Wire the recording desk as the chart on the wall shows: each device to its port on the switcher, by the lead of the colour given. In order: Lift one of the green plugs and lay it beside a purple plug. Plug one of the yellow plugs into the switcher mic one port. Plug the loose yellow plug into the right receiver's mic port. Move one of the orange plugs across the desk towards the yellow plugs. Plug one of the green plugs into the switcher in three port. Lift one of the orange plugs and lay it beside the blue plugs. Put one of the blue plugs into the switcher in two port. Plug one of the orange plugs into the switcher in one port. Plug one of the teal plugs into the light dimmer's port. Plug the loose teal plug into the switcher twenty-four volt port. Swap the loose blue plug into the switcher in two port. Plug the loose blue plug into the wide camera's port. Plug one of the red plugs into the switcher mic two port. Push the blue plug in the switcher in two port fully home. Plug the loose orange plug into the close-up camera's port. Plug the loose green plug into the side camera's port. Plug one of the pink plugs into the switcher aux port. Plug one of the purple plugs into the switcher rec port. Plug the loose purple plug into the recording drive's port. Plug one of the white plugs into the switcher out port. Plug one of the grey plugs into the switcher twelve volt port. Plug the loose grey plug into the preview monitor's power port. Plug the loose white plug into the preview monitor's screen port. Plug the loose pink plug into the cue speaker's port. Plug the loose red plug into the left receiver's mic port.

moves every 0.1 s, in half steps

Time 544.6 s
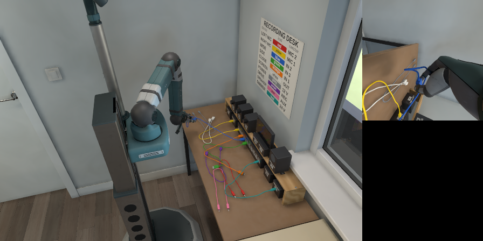C537 R493773608571562532459500591007t515532624i515561625m507545563e471649569

R506494501493512521500
R508492502492516527500
R507492504489520528500
R509490504489522530500
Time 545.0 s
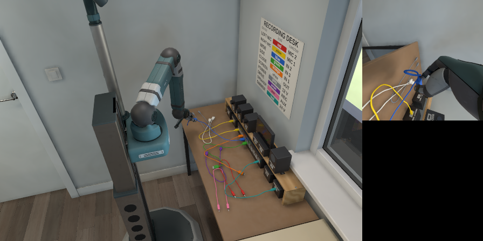C537 R494772608561577519471500596007t515532624i515561625m507545563e472642567

R509492504491522531500
R510492502493524529500
R510492502496526528500
R510492502498526528500
